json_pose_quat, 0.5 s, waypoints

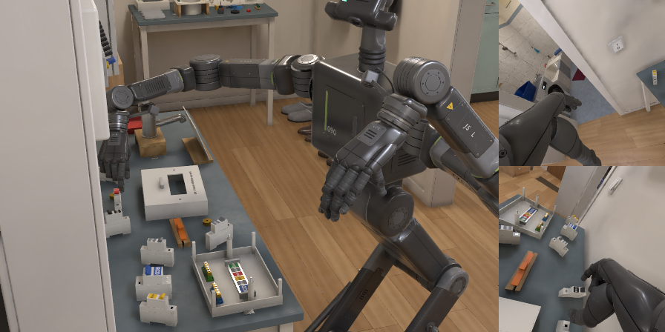R 529 -349 146, -5 2 -100, 54 84 -1, 38, tips 15 10 124, 15 83 125, 6 43 75, -10 40 66, -21 39 60. L 409 444 447, 0 0 -100, -100 0 0, 96, tips 15 12 123, 21 -106 124, 4 -106 125, -13 -107 122, -28 -104 102. Base. Camera 1054 1177 991, -46 -77 -45, -86 51 1
{"right": {"position": [0.529, -0.349, 0.146], "rotation": [0.026, -0.281, -0.959, -0.001], "gripper": 0.038, "thumb": [0.015, 0.010, 0.124], "index": [0.015, 0.083, 0.125], "middle": [0.006, 0.043, 0.075], "ring": [-0.010, 0.040, 0.066], "little": [-0.021, 0.039, 0.060]}, "left": {"position": [0.409, 0.444, 0.447], "rotation": [0.003, 0.707, -0.707, 0.000], "gripper": 0.096, "thumb": [0.015, 0.012, 0.123], "index": [0.021, -0.106, 0.124], "middle": [0.004, -0.106, 0.125], "ring": [-0.013, -0.107, 0.122], "little": [-0.028, -0.104, 0.102]}, "base": [0.000, 0.000, 0.000]}

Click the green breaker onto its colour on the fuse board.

{"right": {"position": [0.518, -0.471, 0.155], "rotation": [0.014, -0.632, -0.775, 0.006], "middle": [0.006, 0.043, 0.074], "ring": [-0.011, 0.040, 0.066]}}
